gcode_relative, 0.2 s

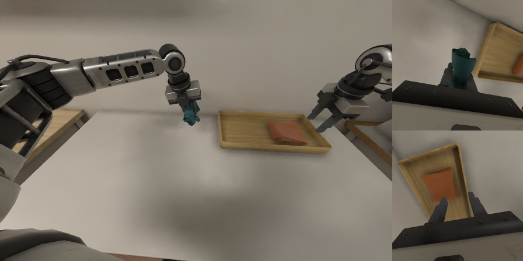R 557 -308 155, 12 2 -99, -98 -16 -13, 50. L 526 138 146, 23 -16 -96, 19 -96 21, 22. Base. Camera 120 19 450, 70 17 -69, 23 -97 0

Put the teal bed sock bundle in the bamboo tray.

T1 G91 G1 X-5.4 Y-2.1 Z2.1 A-0.4 B2.1 C0.0 S50.2
T2 G91 G1 X21.6 Y-52.9 Z-1.6 A-1.5 B-3.7 C-0.2 S13.0
